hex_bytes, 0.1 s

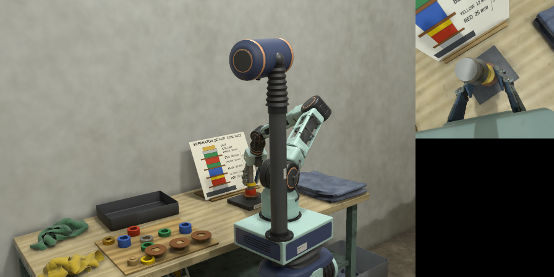R 179 691 2111, -13 90 41, 95 0 31, 52. Base. Camera 1674, -1 22 98, 100 5 0

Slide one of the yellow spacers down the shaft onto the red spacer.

7E280383F800800800B25800800800
